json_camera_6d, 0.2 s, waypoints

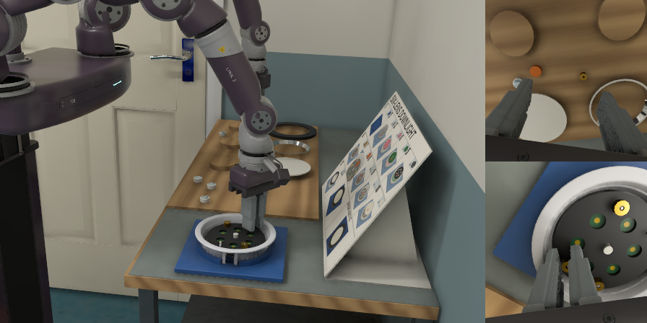R 20 122 1085, -4 93 36, -75 21 -63, 13. L 25 -133 1499, -3 94 35, 45 -30 84, 72. Base. Camera 553, 4 -93 -36
{"right": {"position": [0.020, 0.122, 1.085], "rotation": [0.660, 0.292, -0.692, -0.750, 0.206, -0.629], "gripper": 0.013}, "left": {"position": [0.025, -0.133, 1.499], "rotation": [-0.893, -0.185, 0.409, 0.448, -0.298, 0.843], "gripper": 0.072}, "base": [0.000, 0.000, 0.000]}

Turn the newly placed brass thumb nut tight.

{"right": {"position": [0.021, 0.122, 1.085], "rotation": [0.657, 0.292, -0.695, -0.753, 0.206, -0.625], "gripper": 0.007}, "left": {"position": [0.025, -0.134, 1.498], "rotation": [-0.893, -0.185, 0.409, 0.448, -0.300, 0.842], "gripper": 0.072}, "base": [0.000, 0.000, 0.000]}
